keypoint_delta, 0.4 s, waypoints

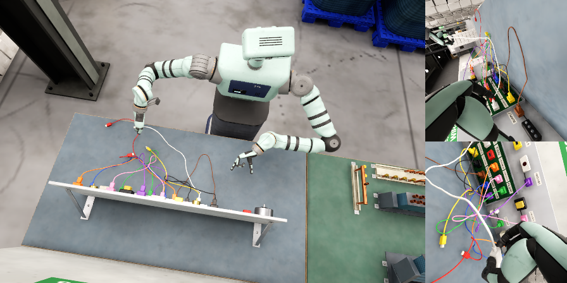R -300 1074 469, -35 94 4, 1 5 -100, 6, tips 15 26 91, 15 52 92, 5 38 53. L 215 1140 278, -14 50 -86, 99 0 -16, 61, tips 13 10 103, 13 -89 104, 5 -37 62. Base. Camera 1290, 6 93 35, 100 -6 0

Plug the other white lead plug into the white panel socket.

R572482482488497448504495464t502521487i505478484m500500500 L594542467508476492516476480t500500501i500501500m500500499 B500500500
